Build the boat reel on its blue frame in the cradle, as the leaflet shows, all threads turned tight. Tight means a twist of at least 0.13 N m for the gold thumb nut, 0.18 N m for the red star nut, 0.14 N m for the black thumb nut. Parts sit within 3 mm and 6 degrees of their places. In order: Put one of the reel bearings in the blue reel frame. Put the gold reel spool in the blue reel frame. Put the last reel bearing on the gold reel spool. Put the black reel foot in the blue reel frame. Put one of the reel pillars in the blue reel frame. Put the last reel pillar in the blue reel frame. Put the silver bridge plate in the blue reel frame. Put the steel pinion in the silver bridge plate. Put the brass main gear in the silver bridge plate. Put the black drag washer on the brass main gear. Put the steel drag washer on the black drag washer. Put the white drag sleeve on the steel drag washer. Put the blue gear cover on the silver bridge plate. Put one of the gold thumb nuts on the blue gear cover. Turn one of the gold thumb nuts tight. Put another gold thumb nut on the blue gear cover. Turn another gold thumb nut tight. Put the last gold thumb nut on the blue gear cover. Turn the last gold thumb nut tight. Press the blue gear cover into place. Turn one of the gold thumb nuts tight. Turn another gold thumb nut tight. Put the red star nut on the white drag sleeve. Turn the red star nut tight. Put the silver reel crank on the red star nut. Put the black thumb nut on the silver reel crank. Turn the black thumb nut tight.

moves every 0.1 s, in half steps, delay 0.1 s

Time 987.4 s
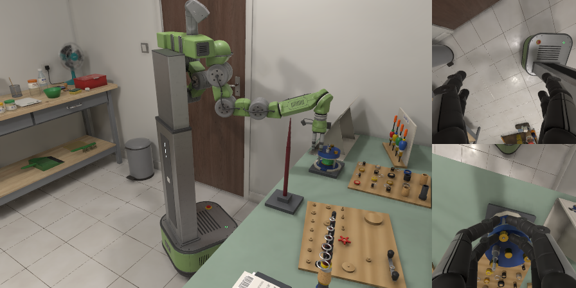C524 R622670616500600500530500595015t518484647i518515647m482517647r482482647e549624636 L412671791500600500547500412126t518574647i518426647m482426647r482574647e456631733

Rm500501500r500499500
hold
R498498498500496498500
R496496496500474498500
R496496492500450500500
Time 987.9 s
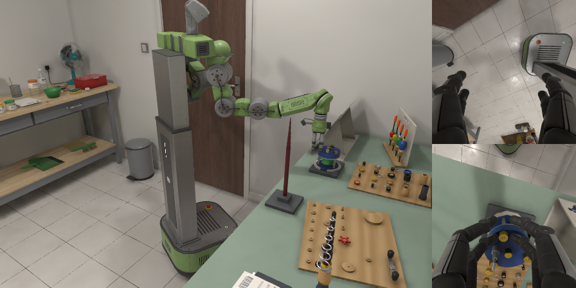C524 R622670616500600500528500596020t518482647i518518647m482518647r482481647e549624635 L412671791500600500547500412126t518574647i518426647m482426647r482574647e456631733

R496498490500436500500
R498500490500438500500t500503500i500496500m500497500r500503500
R498500494500460500500t500505500i500494500m500494500r500506500
Rt500505500
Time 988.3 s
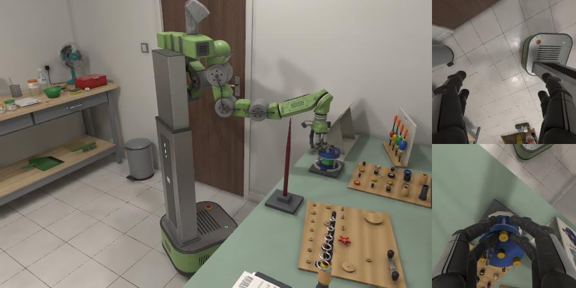C524 R621670614500600500490500600019t518482647i518517647m482517647r482482647e549626635 L412671791500600500547500412126t518574647i518426647m482426647r482574647e456631733

R498498500t500505500i500494500m500494500r500501500
Rt500505500i500494500m500499499r500500499
Rt500505500i500494500
Rt500505500i500494500
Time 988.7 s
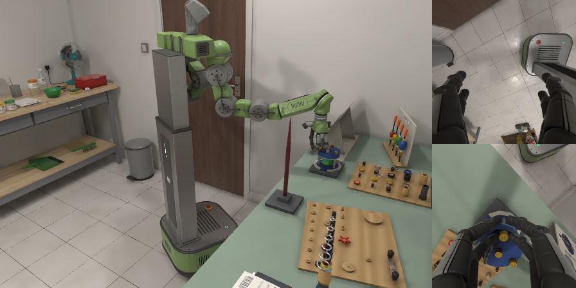C524 R622670614500600500483500599004t518490647i518509647m482514647r482483647e549626634 L412671791500600500547500412126t518574647i518426647m482426647r482574647e456631733

Rt500505500
Rt500503498i500494497m500493498r500507498
Rt500511494i500483490m500481492r500519492
Rt500505497i500490495m500489496r500511496
Rt500501499i500497498m500495498r500505498
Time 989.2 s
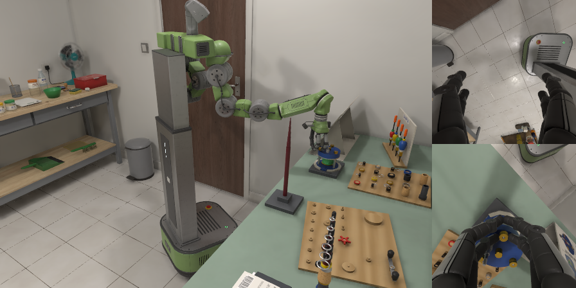C524 R622670614500600500484500599000t518493646i518505646m482514647r482484646e549626634 L412671791500600500547500412126t518574647i518426647m482426647r482574647e456631733

Rt500501499
Rt500501499
R496498500500504500500
R496498504500526500500m500494498e500504502 Le500498500
R498498508500550500500
R498498510500562500500
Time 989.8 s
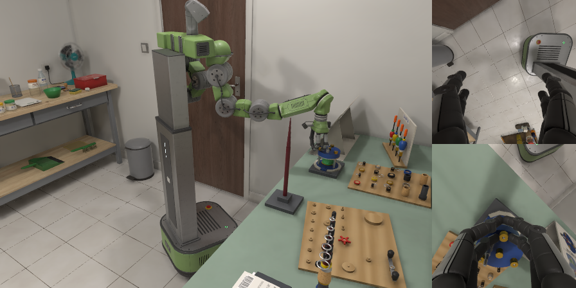C524 R621670614500600500491500600000t518492646i518505646m482514647r482484646e549626635 L412671791500600500547500412126t518574647i518426647m482426647r482574647e456631733

R498498510500562500500
R498498508500540500500
hold
R498498500
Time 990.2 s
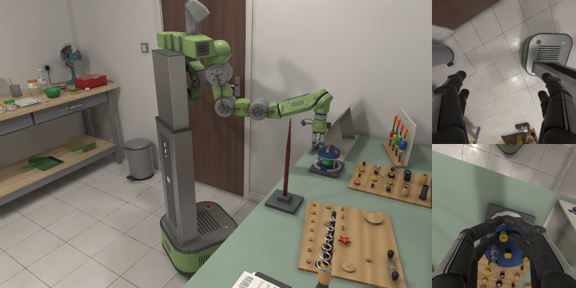C524 R622670616500600500529500596000t518492646i518505646m482514647r482484646e549624635 L412671791500600500547500412126t518574647i518426647m482426647r482574647e456630733

Rt500503499
hold
Rt500502500i500498499m500495499r500505499
Rt500497500i500503500m500498499r500503499
Rt500492501i500510501m500502500r500499500
Rt500490500i500512501m500504500r500498500
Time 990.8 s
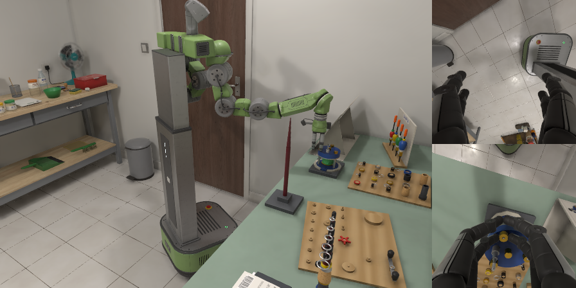C524 R622670616500600500530500595000t518491646i518507646m482514647r482483646e549624635 L412671791500600500547500412126t518574647i518426647m482426647r482574647e456630733

Rm500504500
Rt500496500
Rm500501500
hold
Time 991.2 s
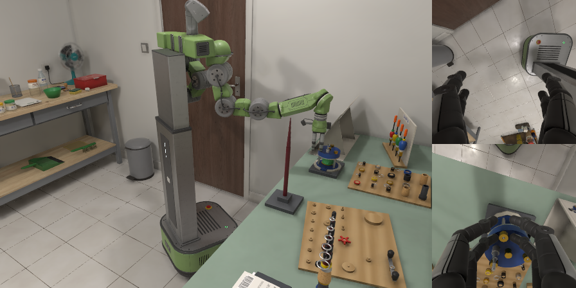C524 R622670616500600500530500595020t518482647i518518647m482518647r482482647e549624635 L412671791500600500547500412126t518574647i518426647m482426647r482574647e456630733

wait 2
R496496496500474498500
R496496490500448498500
R496498488500434500500
R498498490500438500500t500503500i500496500m500497500r500503500
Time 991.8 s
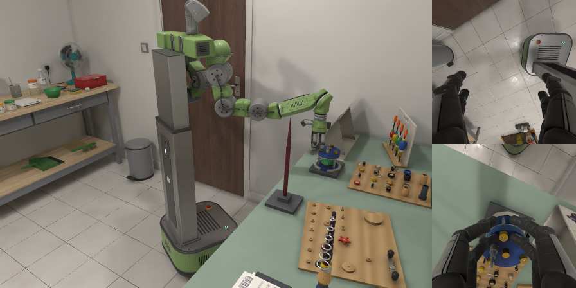C524 R621670615500600500507500600020t518482647i518518647m482518647r482482647e549626635 L412671791500600500547500412126t518574647i518426647m482426647r482574647e456630733

R498500494498460500500t500505500i500494500m500495500r500505500
Rt500505500m500495500
R498498500500498500500t500505500i500494500m500494500r500505500
Rt500505500i500494500m500500499r500500499
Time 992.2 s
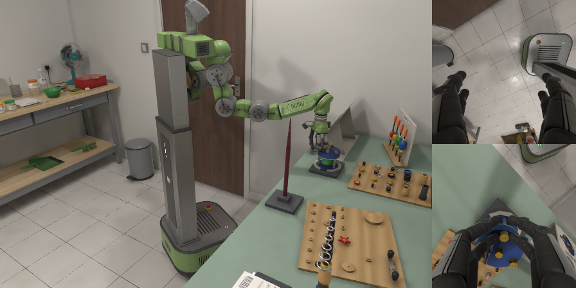C524 R621670614500600499483501598011t518486647i518514647m482516647r482484647e549627635 L412671791500600500547500412126t518574647i518426647m482426647r482574647e456630733

Rt500505500i500494499m500500499r500500499
Rt500505500i500493499
Rt500505500
Rt500503499i500495498m500494498r500505499
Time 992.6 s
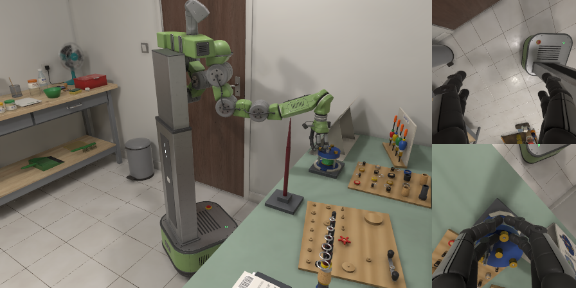C524 R621670614500600500483500598000t518492647i518507647m482516647r482483647e550626634 L412671791500600500547500412126t518574647i518426647m482426647r482574647e456630733

Rt500510494i500484491m500482492r500518493
Rt500504497i500491496m500490497r500510497
Rt500501499i500497499m500495499r500504499
Ri500497499
Rt500501499i500498498
R498498502500502500500i500497498
R498498504500518500500m500495498
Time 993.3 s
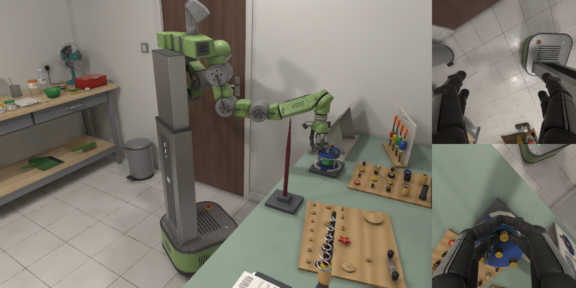C524 R621670614500600500483500599000t518492646i518505646m482515647r482485647e550626634 L412671791500600500547500412126t518574647i518426647m482426647r482574647e456630733

R498498506500534500500t500502499
R496498504500528500500
hold
hold
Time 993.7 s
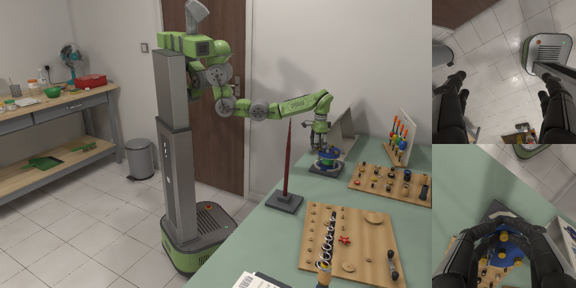C524 R621670614500600500500500600000t518492646i518505646m482515647r482484647e549625635 L412671791500600500547500412126t518574647i518426647m482426647r482574647e456630733

hold
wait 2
R498498504500518498500
R498498506500532498500
R498498504500526500500
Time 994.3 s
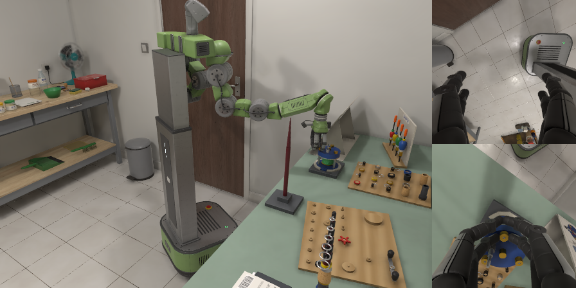C524 R621670615500600500504500600000t518492646i518505646m482515647r482484647e549625635 L412671791500600500547500412126t518574647i518426647m482426647r482574647e456630733

hold
hold
hold
hold
R498498502500518500500
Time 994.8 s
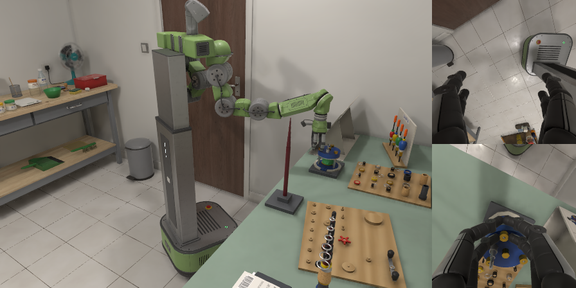C524 R622670615500600500515500599000t518492646i518505646m482515646r482484647e549625635 L412671791500600500547500412126t518574647i518426647m482426647r482574647e456630733

R498498506500532500500
R498498504500526498500
hold
R498498500500502500500
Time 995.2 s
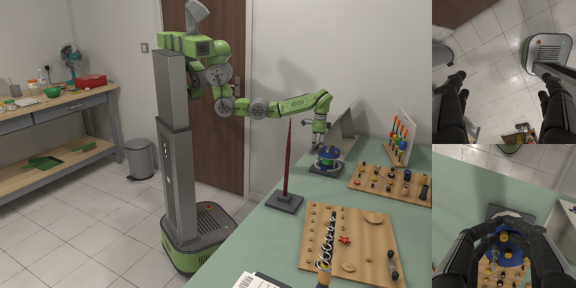C524 R622670616500600500530500595000t518492646i518505646m482515646r482484647e549624636 L412671791500600500547500412126t518574647i518426647m482426647r482574647e456630733

hold
hold
hold
hold
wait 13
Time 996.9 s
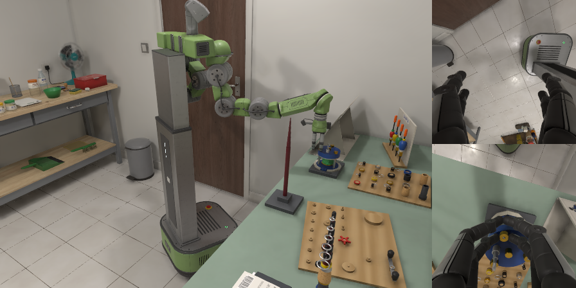C524 R622670616500600500531500595000t518492646i518506646m482515646r482484647e549624636 L412671791500600500547500412126t518574647i518426647m482426647r482574647e456630733

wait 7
Ri500498499
Rt500497500i500503500m500498499r500502499
Rt500492501i500510501m500502500r500499500
Rt500490501i500512501m500503500r500498500
Rm500503500r500498500
Rr500498500
Rr500499500
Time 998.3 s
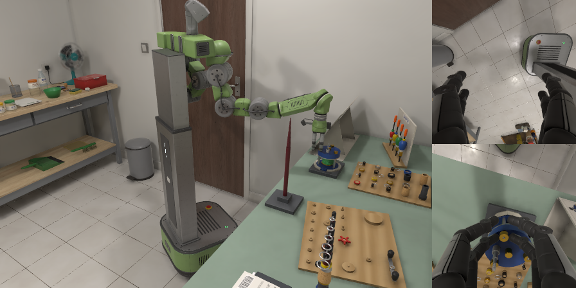C524 R622670616500600500531500595017t518483647i518516646m482517646r482483647e549624636 L412671791500600500547500412126t518574647i518426647m482426647r482574647e456630733

hold
R498490500
R498476500
R498466500500506500500
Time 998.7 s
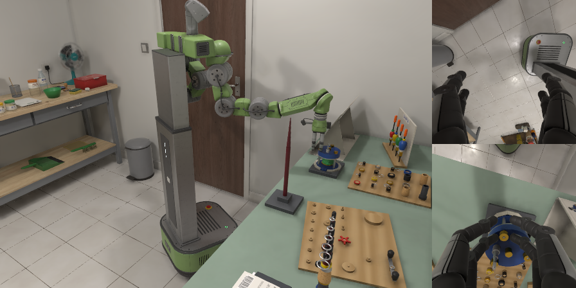C524 R622669616500600500531500595020t518482647i518518647m482518646r482482647e549623636 L412671791500600500547500412126t518574647i518426647m482426647r482574647e456630733

R496464500500516500500e502482498
R496470500500536500500e502484498
R498476498500562500500
R498484498500582500500
